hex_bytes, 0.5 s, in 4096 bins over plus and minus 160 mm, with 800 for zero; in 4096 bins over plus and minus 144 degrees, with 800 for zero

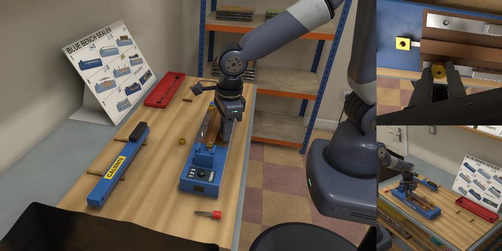R 115 461 674, 1 100 0, -18 0 98, 22. Base. Camera 1408, 1 54 84, 100 -2 0

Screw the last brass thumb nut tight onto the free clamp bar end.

8058068048007FF805B19800800800
